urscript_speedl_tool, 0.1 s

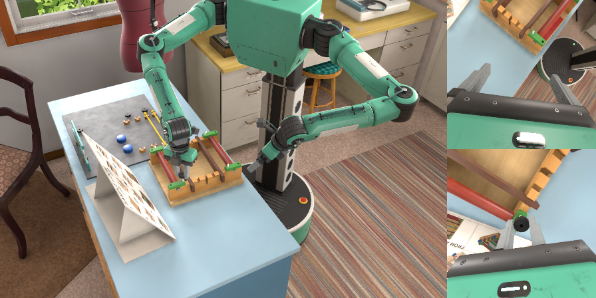R -148 1134 1187, 1 100 0, 92 -1 -39, 27. L 130 1030 1153, -43 85 31, 57 0 82, 110. Base. Camera 1267, 0 65 76, 100 0 0

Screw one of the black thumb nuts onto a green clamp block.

speedl(in_tool([-0.002, -0.006, 0.029, 0.00, 0.00, 0.00]), a=5) # right
rq_move(254) # right
speedl(in_tool([0.000, 0.000, 0.000, 0.00, 0.00, 0.00]), a=5) # left
rq_move(0) # left
set_base([0.000, 0.000, 0.00])
